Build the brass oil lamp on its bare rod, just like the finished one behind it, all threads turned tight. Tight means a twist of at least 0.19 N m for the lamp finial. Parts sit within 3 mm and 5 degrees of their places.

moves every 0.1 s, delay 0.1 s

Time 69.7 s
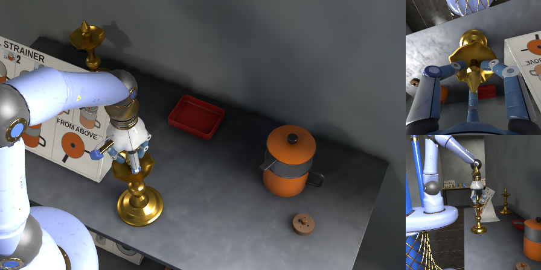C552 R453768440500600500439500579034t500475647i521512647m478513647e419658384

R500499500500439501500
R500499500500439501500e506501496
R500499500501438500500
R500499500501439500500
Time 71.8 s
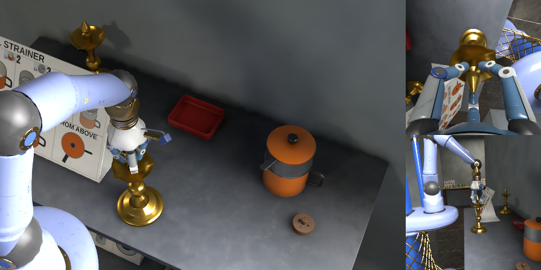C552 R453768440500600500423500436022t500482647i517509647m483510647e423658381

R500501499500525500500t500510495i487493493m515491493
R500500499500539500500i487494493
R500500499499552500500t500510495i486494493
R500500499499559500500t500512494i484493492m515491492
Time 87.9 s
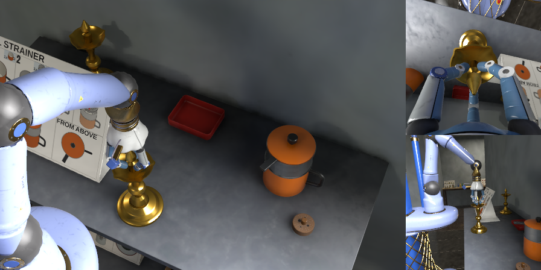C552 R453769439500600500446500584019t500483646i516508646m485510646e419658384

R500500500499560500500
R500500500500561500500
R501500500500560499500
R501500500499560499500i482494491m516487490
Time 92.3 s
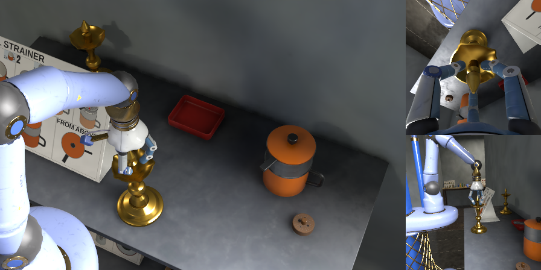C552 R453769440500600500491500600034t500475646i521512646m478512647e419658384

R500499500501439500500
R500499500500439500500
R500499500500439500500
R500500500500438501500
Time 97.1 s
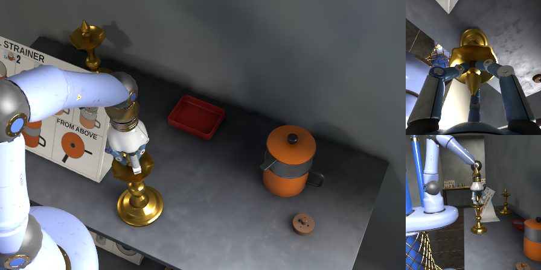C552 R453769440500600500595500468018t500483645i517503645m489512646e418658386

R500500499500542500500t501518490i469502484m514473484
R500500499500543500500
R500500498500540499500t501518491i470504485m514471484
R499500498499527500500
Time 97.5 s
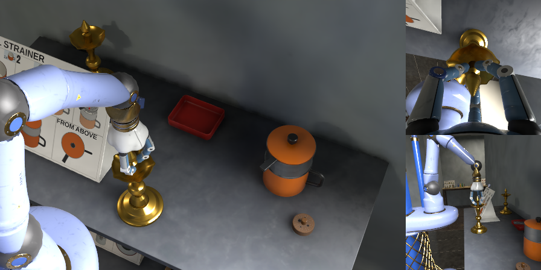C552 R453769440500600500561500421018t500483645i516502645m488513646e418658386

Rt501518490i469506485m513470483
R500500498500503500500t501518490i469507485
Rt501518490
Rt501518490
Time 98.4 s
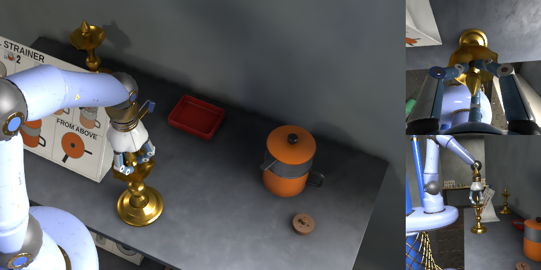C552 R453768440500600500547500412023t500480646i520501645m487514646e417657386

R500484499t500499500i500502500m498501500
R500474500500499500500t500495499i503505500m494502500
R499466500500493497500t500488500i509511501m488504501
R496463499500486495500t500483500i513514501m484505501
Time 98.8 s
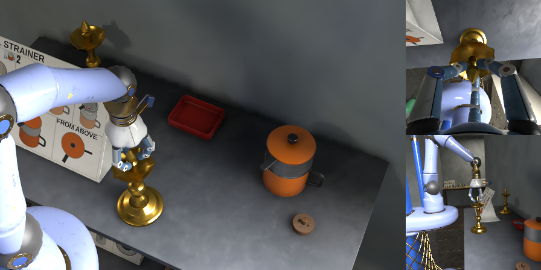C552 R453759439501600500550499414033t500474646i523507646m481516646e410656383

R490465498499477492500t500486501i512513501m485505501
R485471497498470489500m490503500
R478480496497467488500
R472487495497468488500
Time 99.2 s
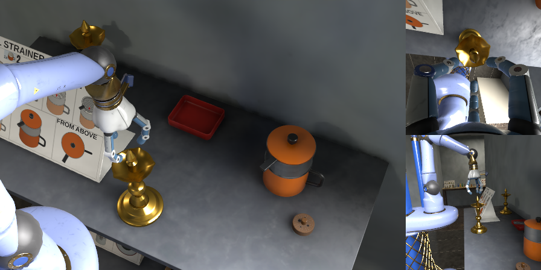C552 R449747438514599501575490435062t500461647i534519647m467520647e395656375

R469493493496468487500e459509473
R468496492496469487500m499500500
R470498493496477491500
R475498494497485495500
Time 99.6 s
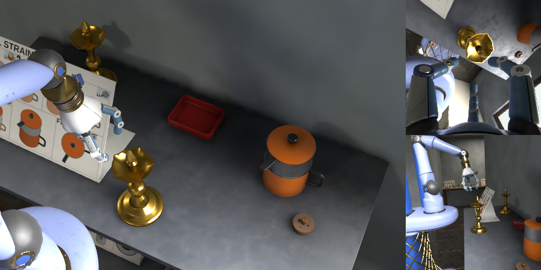C552 R436745436531595506592472474063t500460647i534519647m466520647e380660363

R486499497e496503487
R495500499500498500500e503500495
hold
hold
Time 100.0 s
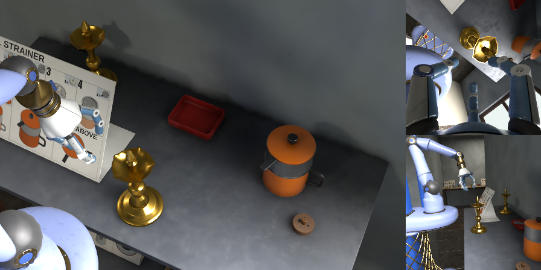C552 R431744434533594508593468483064t500460647i534519647m466520647e379661359

hold
hold
hold
hold
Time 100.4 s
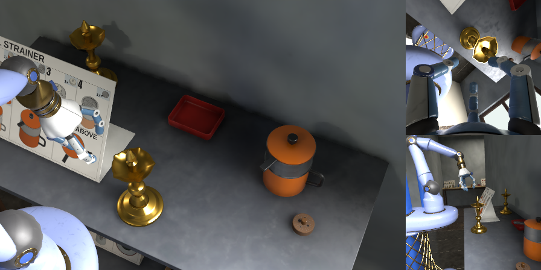C552 R431744434533594508593469483064t500460647i534519647m466520647e379661359

hold
hold
hold
hold
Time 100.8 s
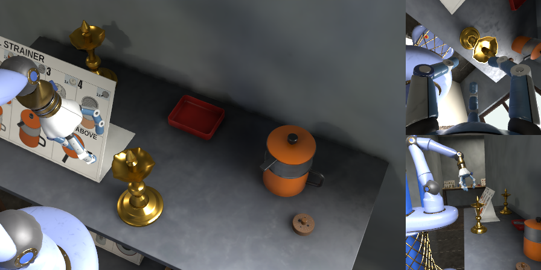C552 R431744434533594508593469483064t500460647i534519647m466520647e379661359

done
